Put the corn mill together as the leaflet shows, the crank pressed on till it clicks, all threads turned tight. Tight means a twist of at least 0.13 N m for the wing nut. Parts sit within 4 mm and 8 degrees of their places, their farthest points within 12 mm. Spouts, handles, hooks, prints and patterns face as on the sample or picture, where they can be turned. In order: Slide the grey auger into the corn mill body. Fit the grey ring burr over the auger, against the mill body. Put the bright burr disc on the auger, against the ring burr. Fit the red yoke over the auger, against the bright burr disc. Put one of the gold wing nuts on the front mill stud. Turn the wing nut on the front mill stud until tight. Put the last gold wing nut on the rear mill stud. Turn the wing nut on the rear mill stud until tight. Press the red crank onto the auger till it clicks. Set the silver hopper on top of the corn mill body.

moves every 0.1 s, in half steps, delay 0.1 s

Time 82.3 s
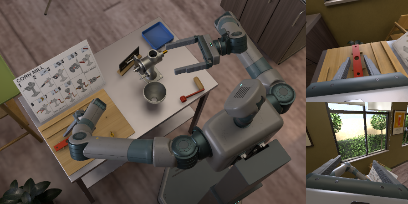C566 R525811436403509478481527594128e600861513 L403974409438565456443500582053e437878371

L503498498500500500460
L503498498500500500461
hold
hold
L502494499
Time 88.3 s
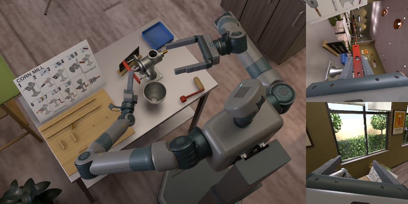C566 R525811436403509478481527594128e600861513 L486937490509500600500400500031e442900357

L507494503503500501500
L511492505
L513494505
L516494506e500500517
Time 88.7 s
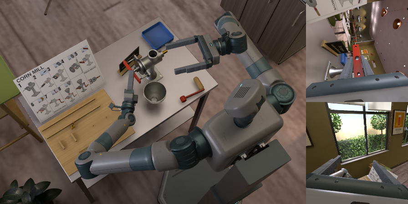C566 R525811436403509478481527594128e600861513 L487937491509500600500400500031e442900357

L516496506e501500519
L515496507e501502516
L516498509
L518496509
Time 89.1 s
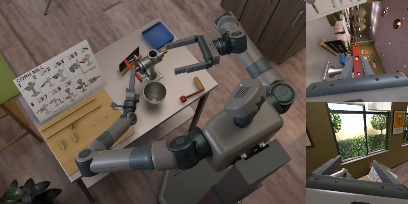C566 R525811436403509478481527594128e600861513 L489937492509500600500400500031e442900359

L517496507
L516496506
L515496507
hold
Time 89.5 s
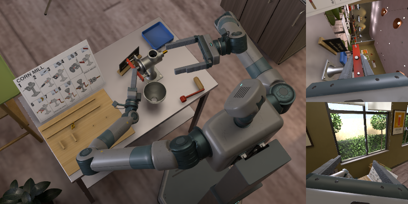C566 R525811436403509478481527594128e600861513 L491937494509500600500400500031e443902361

hold
hold
hold
L504496499
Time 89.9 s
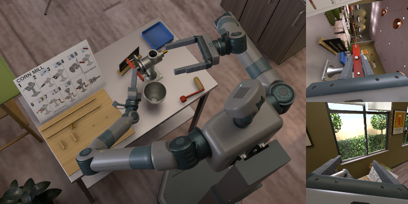C566 R525811436403509478481527594128e600861513 L491937494509500600500400500031e443902362

hold
hold
L506496501
L503496498
hold
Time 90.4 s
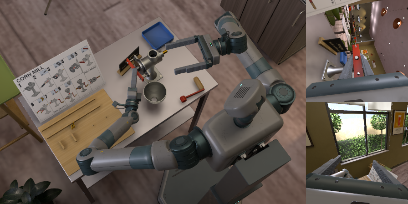C566 R525811436403509478481527594128e600861513 L491937493509500600500400500031e443902361

hold
hold
L504498499500500500518
hold
hold
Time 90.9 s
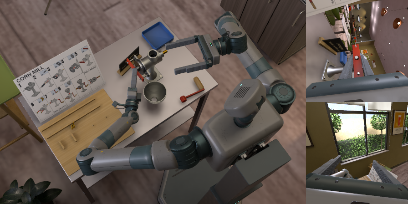C566 R525811437403509478481527594128e600861513 L491937493509500600500400500039e443902361

hold
L502498499
L501498494
L502496489
L499498474
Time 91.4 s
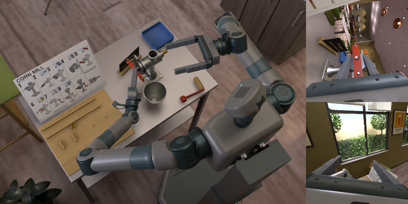C566 R525811436403509478481527594128e600861513 L491937493509500600500400500049e443902361

L492498457
L482498439497502499500
L477498428495504496477
L477498421487508492500
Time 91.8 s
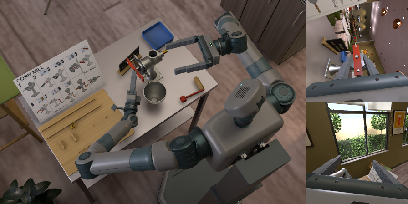C566 R525811436403509478481527594128e600861513 L489937486509500600500400501048e442898352

L479498420479512488500
L475498425471516483500
L473500429464518479500
L468502432460516477500
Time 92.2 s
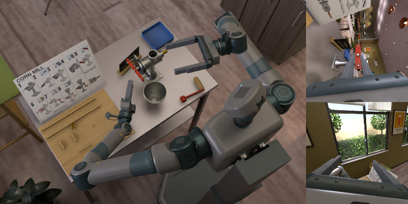C566 R525811436403509478481527594128e600861513 L485937474515510598494401511026e440890342

L461504437455512477500
L456508440454506479500
L454510447452504480500
L460510457459500482500e494438485
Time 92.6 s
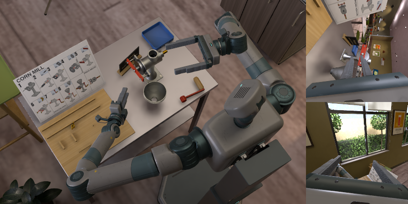C566 R525811436403509478481527594128e601861513 L477938462526533591481410539026e439875328

L468508468468498488500e492446496
L474506477474496491500e493456505
L472508478475496493500e497470499
L474506479477494492500e499480498
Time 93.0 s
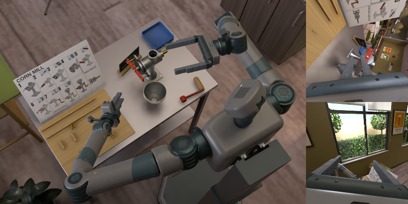C566 R525811437403509478481527594128e601861513 L471940457528548583474420554026e438867327

L469510476472492490500e499482498
L457512469463488489500e499480498
L444516465458484488500
L440516466455480487500
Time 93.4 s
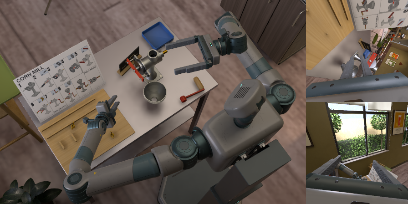C566 R525811436403509478481527594128e601861513 L464942453528560575466433566026e438864326

L438516467454476490500
L438516467454474490500
L437516468455472492500
L438516470458470492500
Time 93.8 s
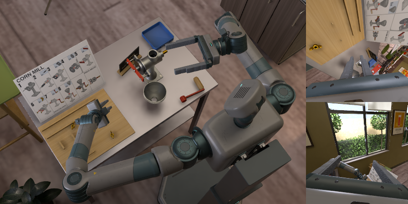C566 R525811436403509478481527594128e601861513 L454946447523576561453454575026e438862328

L437518473459468494500
L437518476461466496500
L435518477462464497500
L435518479463462499500e488488552
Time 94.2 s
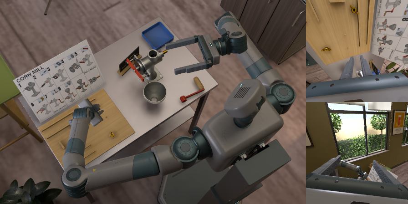C566 R525811436403509478481527594128e601861513 L443949442517588545437475573026e436861333

L433518481464462501500
L433518483466462499500
L432520486467460501500
L429520488468458503500
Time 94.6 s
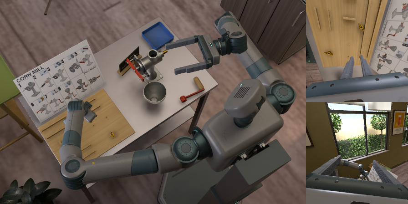C566 R525811436403509478481527594128e601861513 L431953439510595528422490561026e435859342

L428520491469458504500
L426522495469458504500
L431526495472460505500
L435532494475462505500e498506584
